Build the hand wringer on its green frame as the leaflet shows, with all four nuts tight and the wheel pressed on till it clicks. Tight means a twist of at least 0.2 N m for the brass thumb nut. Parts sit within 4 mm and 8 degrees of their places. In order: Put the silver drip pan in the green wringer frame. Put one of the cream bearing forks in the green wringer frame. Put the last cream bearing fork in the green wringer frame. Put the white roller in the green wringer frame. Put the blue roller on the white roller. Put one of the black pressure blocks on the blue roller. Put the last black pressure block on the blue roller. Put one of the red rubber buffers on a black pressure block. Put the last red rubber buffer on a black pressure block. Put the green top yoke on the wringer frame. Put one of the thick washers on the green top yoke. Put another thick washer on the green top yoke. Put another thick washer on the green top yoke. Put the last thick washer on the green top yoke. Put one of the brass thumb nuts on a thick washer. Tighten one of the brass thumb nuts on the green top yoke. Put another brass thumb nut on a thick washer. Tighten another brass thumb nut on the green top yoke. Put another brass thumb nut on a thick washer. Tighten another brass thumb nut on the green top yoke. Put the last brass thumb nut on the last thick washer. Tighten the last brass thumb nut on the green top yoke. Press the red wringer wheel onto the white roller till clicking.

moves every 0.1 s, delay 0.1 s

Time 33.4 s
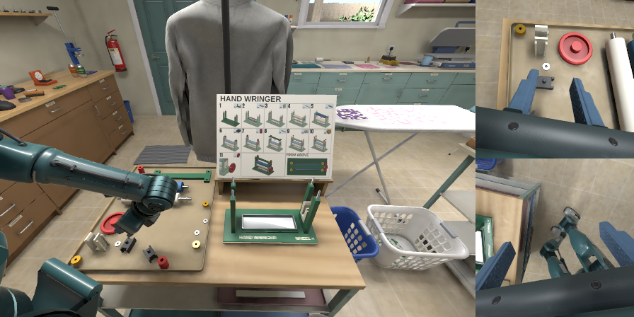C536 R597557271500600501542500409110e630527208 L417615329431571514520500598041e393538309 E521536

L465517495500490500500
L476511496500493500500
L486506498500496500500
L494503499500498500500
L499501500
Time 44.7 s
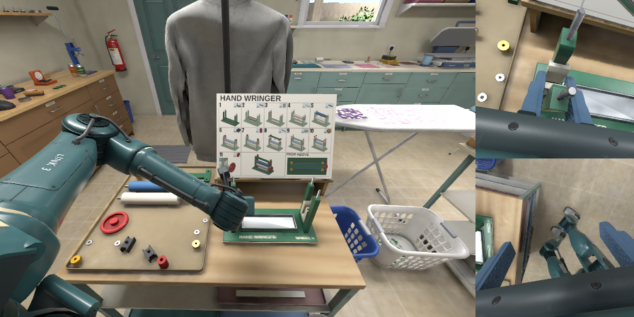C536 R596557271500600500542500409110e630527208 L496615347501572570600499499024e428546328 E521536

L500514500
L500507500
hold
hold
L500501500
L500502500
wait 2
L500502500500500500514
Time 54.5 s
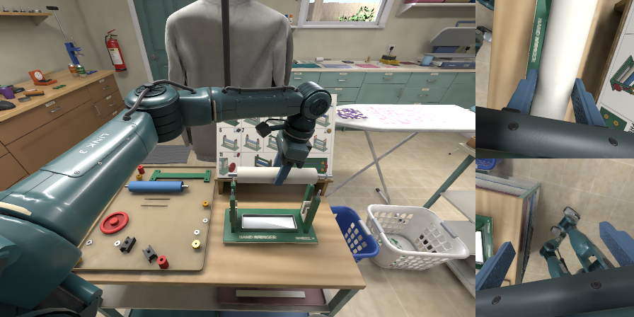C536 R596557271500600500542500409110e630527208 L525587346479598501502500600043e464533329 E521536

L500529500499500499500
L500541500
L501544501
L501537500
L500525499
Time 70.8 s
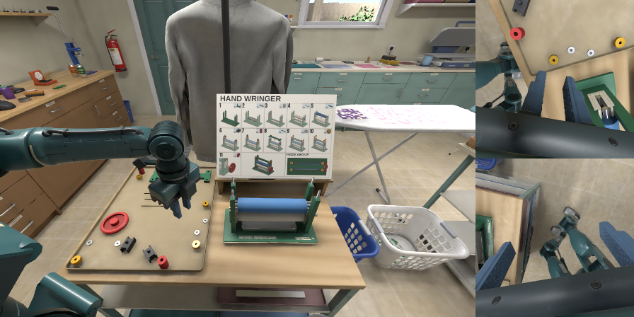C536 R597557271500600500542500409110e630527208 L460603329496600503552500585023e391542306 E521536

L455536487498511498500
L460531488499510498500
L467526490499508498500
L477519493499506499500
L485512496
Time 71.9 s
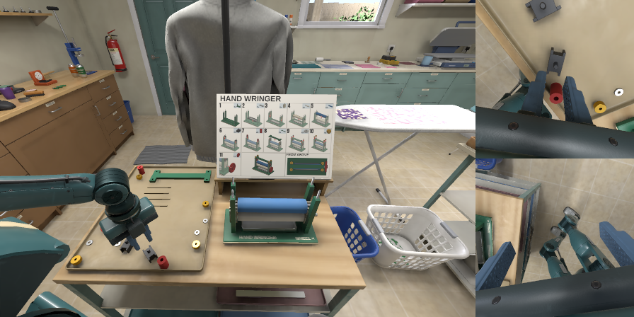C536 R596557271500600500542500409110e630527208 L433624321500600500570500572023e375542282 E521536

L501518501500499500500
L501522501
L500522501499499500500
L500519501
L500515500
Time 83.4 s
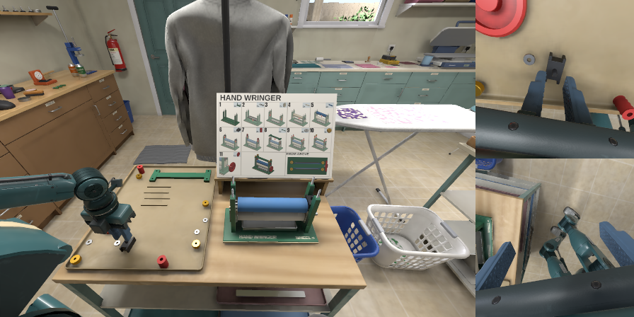C536 R596556271500600500542500409110e630526209 L414631328500600500599500487023e373540276 E521536

L500515500
L500509499
hold
hold
L500499500500500500476
hold
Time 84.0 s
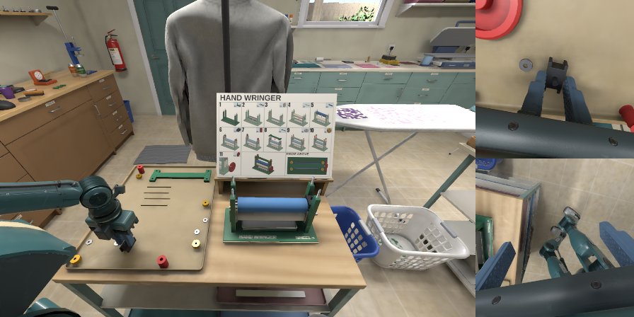C536 R596556271500600500542500409110e630526209 L414636328500600500599500488023e374541279 E521536

L500500501
hold
hold
hold
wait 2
L501487500
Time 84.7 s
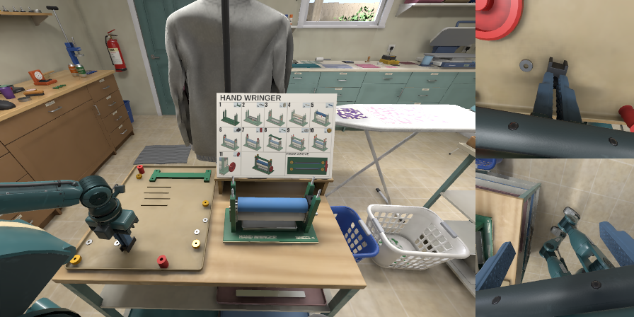C536 R596556271500600500542500409110e630526209 L414636328500600500599500488006e374541279 E521536

L504473501
L517467504
L532466507500499500500
L544465510
L550465511500498500500
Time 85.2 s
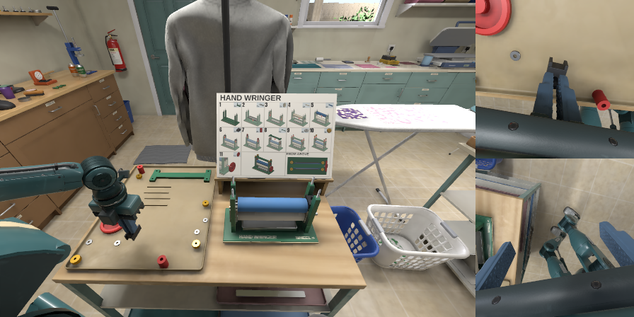C536 R597556271501600500542500409110e630526209 L421623330500600500599500489006e374540279 E521536

L553465512e518502540
L553465513500498500500e523498544
L553465513e528495545
L553465512500498500500e533495545
L553465512500498500500e537491541
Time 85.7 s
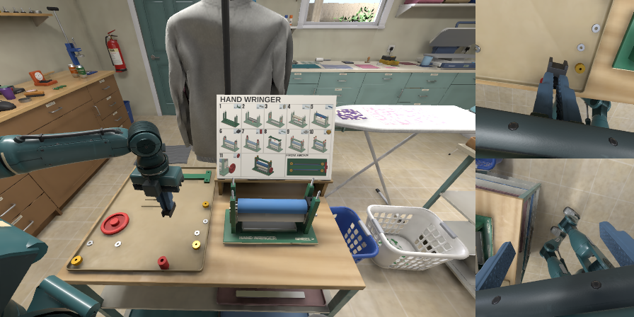C536 R597558271501600500542500409110e630527208 L450605337500600500600500492006e385542300 E521536

L553465512500498500500
L553465513500498500500
L553467513
L552475512500499500500
L548485511500498500500
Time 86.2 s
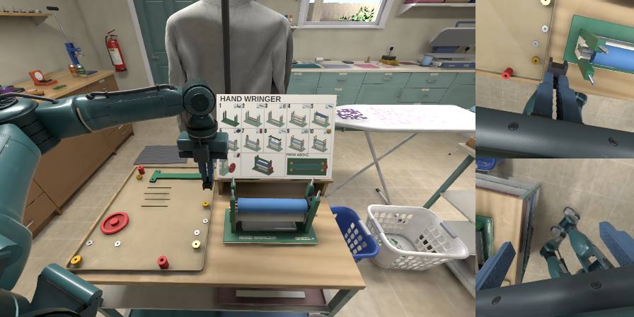C536 R596557271501600500542500409110e630527208 L482584344500600500600500496006e408536320 E521536

L535501508e532496513
L521513505
L509511503501500499500
L502504501
hold
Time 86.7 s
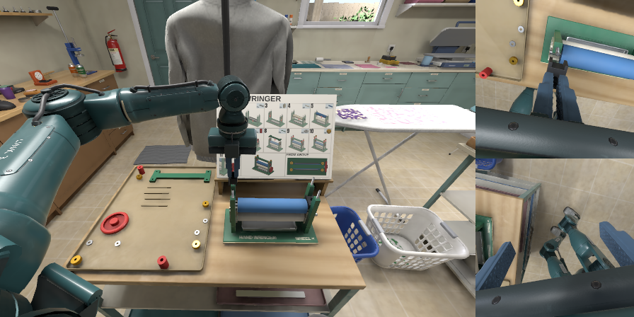C536 R596557271500600500542500409110e630527208 L496585347500600500600500498006e424534327 E521536

hold
L499509499500499500500
L498518499500498500500
L498521499
L500518500
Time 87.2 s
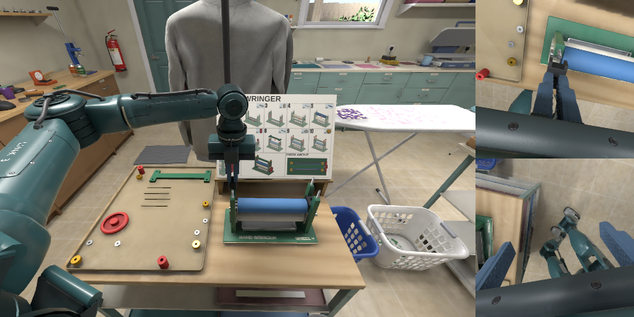C536 R596557271500600500542500409110e630527208 L496589347500600500600500499006e423536327 E521536

L500515500
L500511500
L500506499
hold
hold
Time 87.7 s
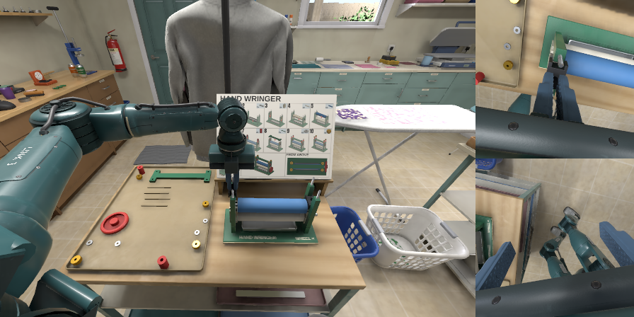C536 R596557271500600500542500409110e630527208 L496596347500600500600500499006e423539327 E521536

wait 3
L500510500
L500520500
L500525500
L500525500e503506501
L500520500e501505500
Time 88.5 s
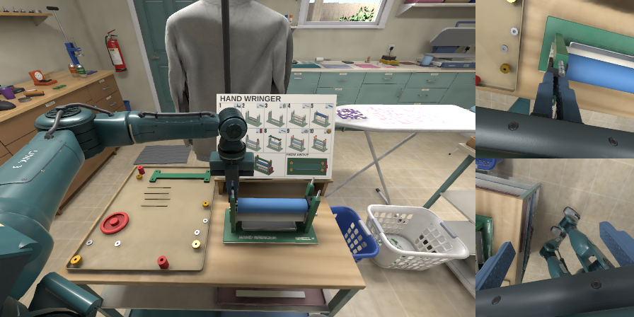C536 R596557271500600500542500409110e630527208 L496602347500600500600500499006e423543327 E521536

L500513500
L500507500
hold
hold
hold
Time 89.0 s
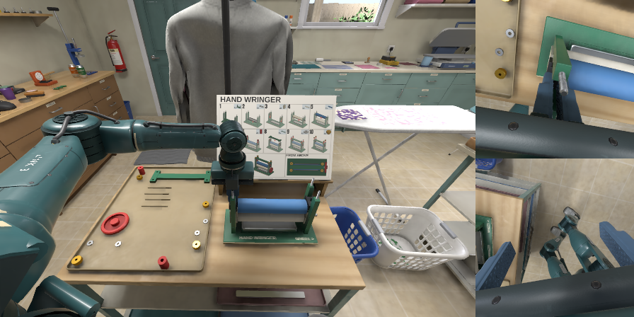C536 R597558271501600500542500409110e630527208 L496609347500600501600500499006e424545327 E521536

hold
hold
L500503500499500500515
L500503500499500500513
hold
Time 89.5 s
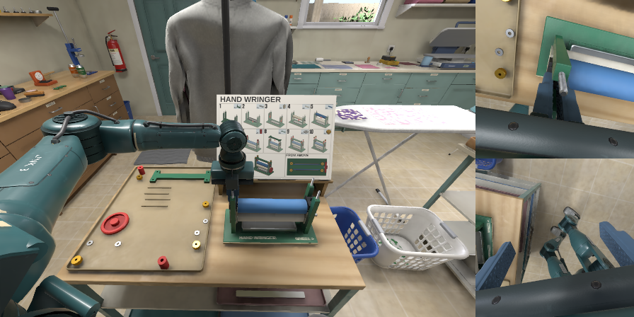C536 R597558271500600500542500409110e630527208 L496610347500600500600500499010e424545327 E521536

hold
hold
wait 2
L500489500
L500475500
L500458500
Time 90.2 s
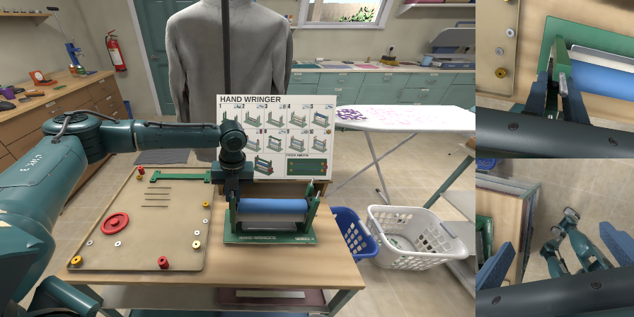C536 R596558271500600500542500409110e630527208 L496608347500600500600500499019e424544327 E521536

L497450498500500500520
L484457489
L470473480e470487487
L460496474e461495481
L456515471
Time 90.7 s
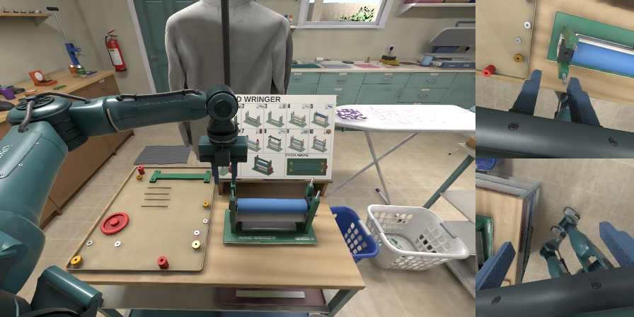C536 R596557271500600500542500409110e630527208 L489587342500600500600500499039e416536324 E521536

L458530471
L461538473
L463541475
L464541475
L464541475
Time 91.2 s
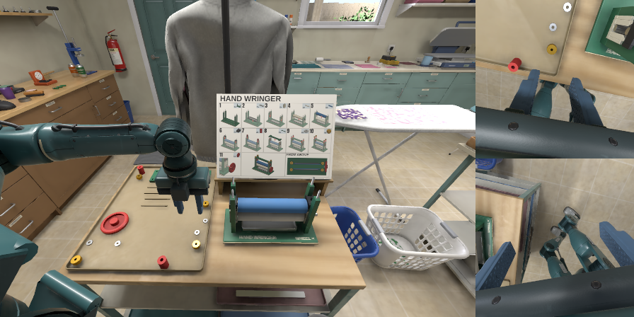C536 R596557271500600500542500409110e630527208 L467602328500600500600500499039e394541310 E521536

L465540476
L469535478
L475529482
L482520488
L489512492500499500500
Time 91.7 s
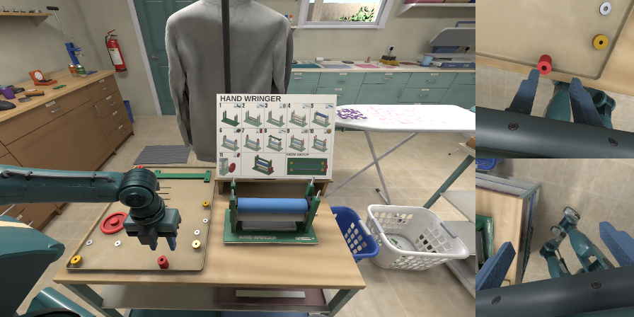C536 R597557271500600500542500409110e630527208 L450621316500600500600500499039e381545293 E521536

L495506496
L498502499
hold
hold
L501508502
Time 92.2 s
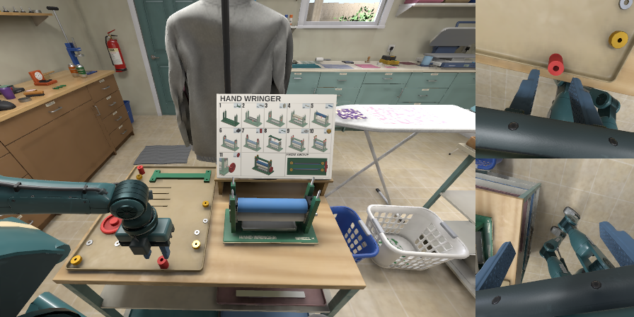C536 R596557271500600500542500409110e630527208 L446626313500600500600500500039e379544290 E521536

L501517503500501500500
L500520502
L500519501
L500517500
L501515500
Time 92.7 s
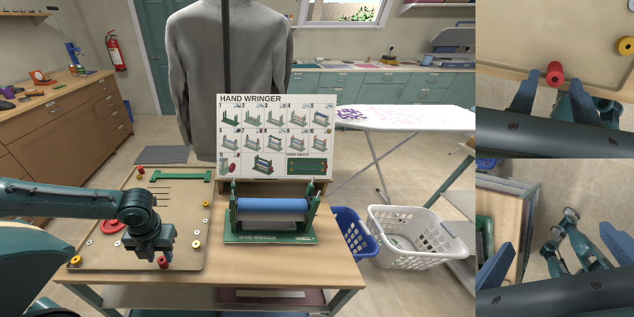C536 R596557271500600500542500409110e630527208 L446633314500600500600500499039e381547294 E521536

L500509500
hold
hold
L500500499500500499460
hold
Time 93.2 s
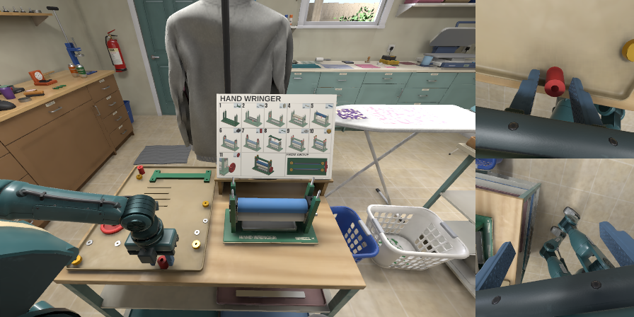C536 R596557271500600500542500409110e630527208 L446638314500600500600500499039e382548295 E521536

L500500500
hold
hold
hold
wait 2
L501487500
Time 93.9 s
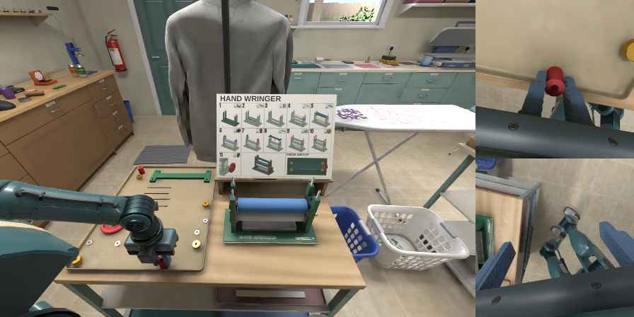C536 R596557271500600500542500409110e630527208 L446638314501600500600499499023e382548295 E521536

L503473501
L514466504
L528464508e512496520
L539462512500500501500
L545461514
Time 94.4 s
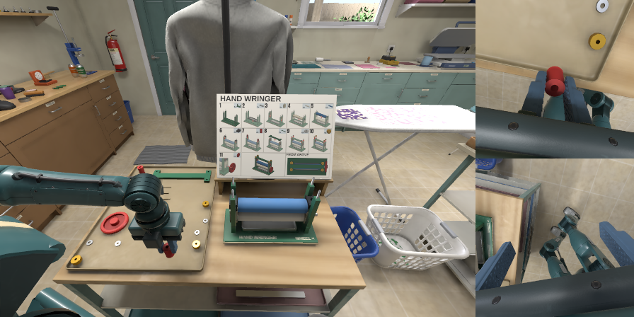C536 R597557271501600500542500409110e630527208 L455622317501600500600499499023e383545297 E521536

L548461514
L548461515
L548461515
L548461515500501500500
L548460515e546481526
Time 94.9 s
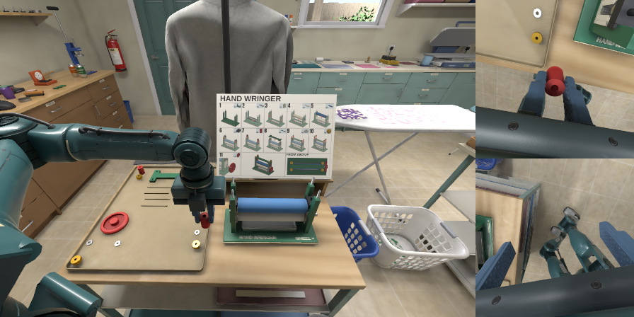C536 R596557271501600500542500409110e630527208 L481600324500600500600500499023e404542317 E521536

L549461515
L551465515
L553471516
L557482517
L560492518
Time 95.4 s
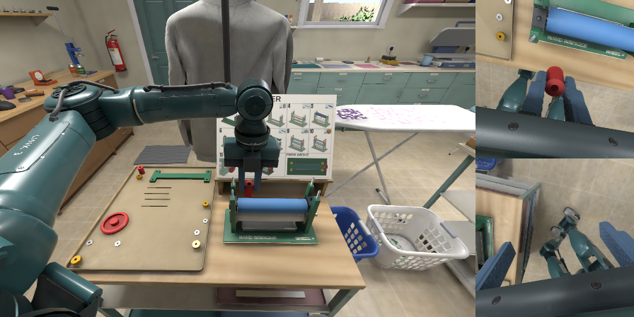C536 R596557271501600500542500409110e630527208 L509581333500600499600500499023e431533329 E521536

L561498518e561495501
L562501519e561495495
L562502519
L559504519501501499500
L547517515
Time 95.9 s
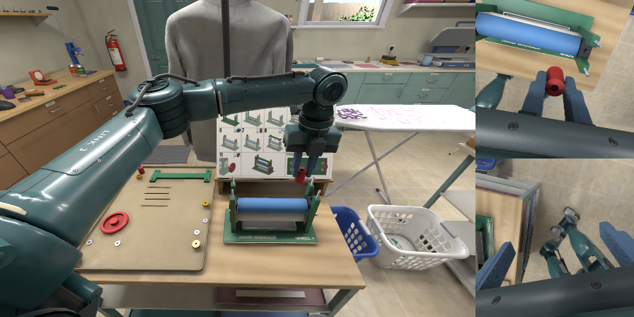C536 R596557271501600500542500409110e630526208 L543580342500600499600500498023e466530328 E521536

L532529511
L515531507
L504526503
L499516502
hold
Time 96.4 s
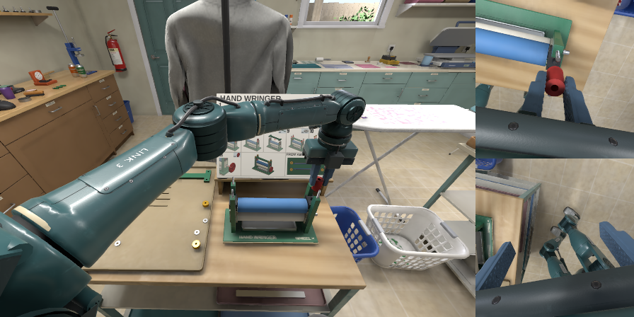C536 R596557271501600500542500409110e630526208 L555593346500600500600500498023e484538322 E521536

hold
L500501500
hold
hold
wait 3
L500508500500499500500
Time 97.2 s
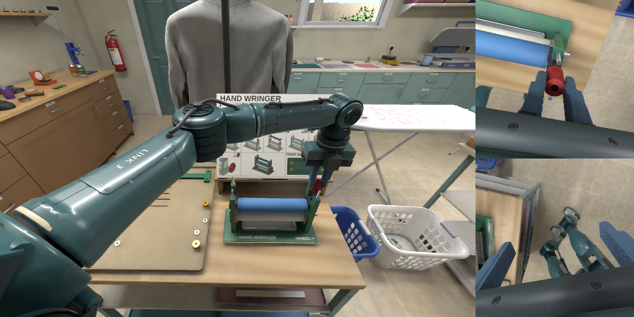C536 R596557271500600500542500409110e630526208 L555593346500600500600500498023e483538322 E521536

L500515500500498500500
L500516500
L500513500
L500511500
L500511500e503502500
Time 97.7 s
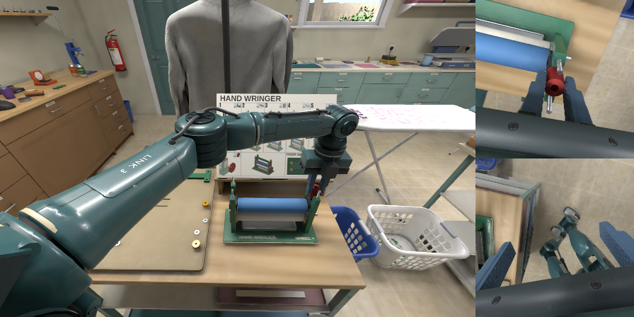C536 R596557271500600500542500409110e630526208 L555600346500600500600500500023e483542322 E521536

L500511500
L500510500
L499507500
hold
L500502501500500501500
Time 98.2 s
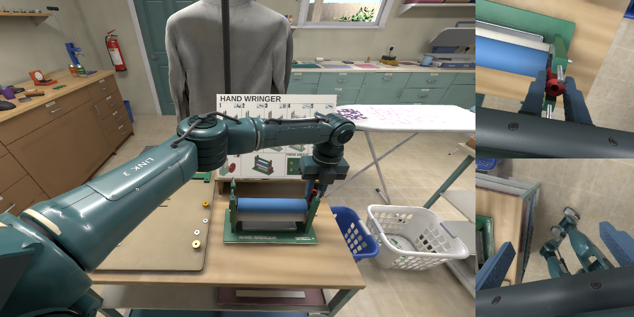C536 R597557271501600501542500409110e630527209 L555605346501600500600499499023e484544322 E521536

hold
hold
hold
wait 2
L499502500500500500515
L499502500500500500513
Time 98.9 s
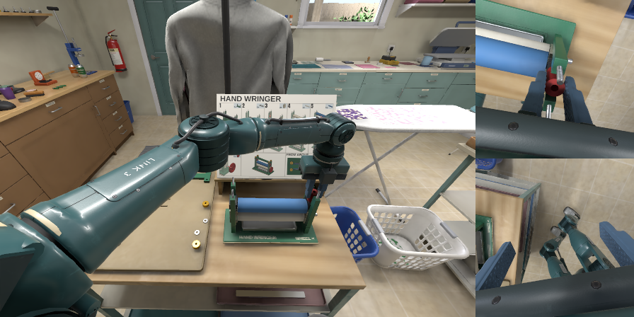C536 R597557271500600500542500409110e630527208 L555605346500600500600500499023e484544322 E521536

L500501500
hold
hold
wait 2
L500489500
L500476500
